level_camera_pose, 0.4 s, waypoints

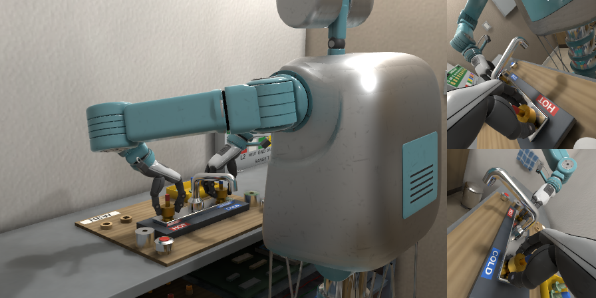R -5 478 1487, 1 100 0, -88 1 -47, 35, tips 15 22 125, 24 72 125, 6 72 126. L -145 476 1338, 0 100 0, -81 0 -59, 35, tips 15 -21 125, 24 -71 126, 6 -71 125. Base. Camera 546, 0 23 97, 100 0 0
R499619622501600500412501453035t500500500i500500500m500500500 L464619585500600500419500441035t500500500i500500500m500500500 B500500500

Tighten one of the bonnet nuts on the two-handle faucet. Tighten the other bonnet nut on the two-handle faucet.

R498619622500600500446500416017t500511497i500495499m500494498 L464619585500600500459499409017t501486497i499506499m500505499
